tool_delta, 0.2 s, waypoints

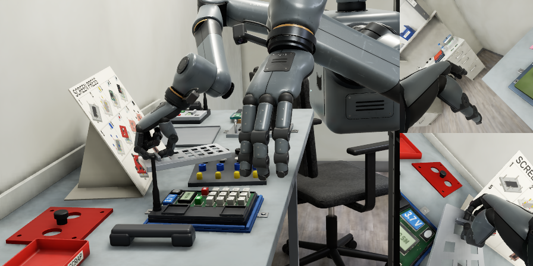R -125 370 1347, 1 100 2, -100 1 4, 0, tips 17 34 107, 25 54 109, 6 44 64, -13 42 56. L 78 212 760, 1 100 -2, 42 1 91, 96, tips 17 13 122, 29 -106 123, 6 -107 125, -18 -107 121. Base. Camera 460, -1 23 97, 100 6 0

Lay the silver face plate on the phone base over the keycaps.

R526486499500499518500t501505498i500494497m500500500r500500500 L500500500t500500500
